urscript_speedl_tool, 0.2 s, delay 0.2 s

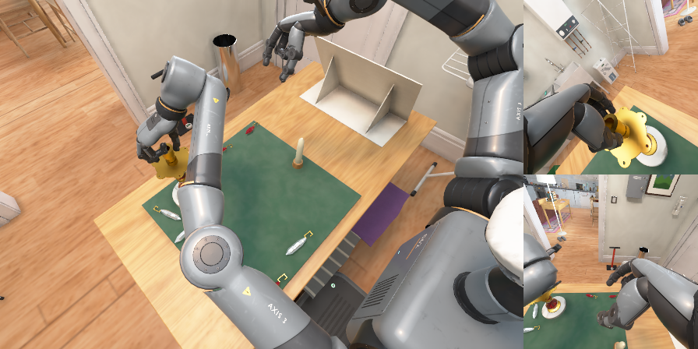R 24 341 503, -41 88 -25, -41 7 91, 33, tips 17 13 123, 27 80 125, 6 44 75, -13 40 67. L -271 507 401, 0 100 1, 90 0 44, 39, tips 17 -19 124, 26 -74 125, 6 -75 124, -13 -40 66. Camera 762, -3 84 54, 100 3 0

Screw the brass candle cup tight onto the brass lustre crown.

speedl(in_tool([-0.001, 0.000, -0.001, 0.00, 0.00, 0.00]), a=5) # right
rq_move(168) # right
set_thumb([0.000, 0.000, 0.000]) # right
set_index([0.000, 0.000, 0.000]) # right
set_middle([0.000, 0.000, 0.000]) # right
set_ring([0.000, 0.000, 0.000]) # right
speedl(in_tool([0.000, 0.000, 0.000, -0.01, 0.00, -0.04]), a=5) # left
rq_move(180) # left
set_thumb([0.000, 0.006, 0.000]) # left
set_index([-0.001, 0.012, 0.000]) # left
set_middle([0.000, 0.013, 0.000]) # left
set_ring([0.000, 0.000, 0.000]) # left
